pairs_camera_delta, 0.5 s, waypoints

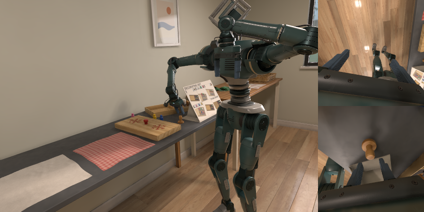R 165 48 1586, 39 78 49, -65 -14 74, 43. L 295 -136 902, 7 97 25, -42 -20 89, 110. Base. Camera 1336, -8 -97 -25

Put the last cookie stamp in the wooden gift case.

R: position x=+3 y=+39 z=+13 rotation rx=-0.1 ry=+0.0 rz=+0.0 | L: position x=+0 y=+0 z=+0 | base forward=+0 left=+0 turn_left=+0.0
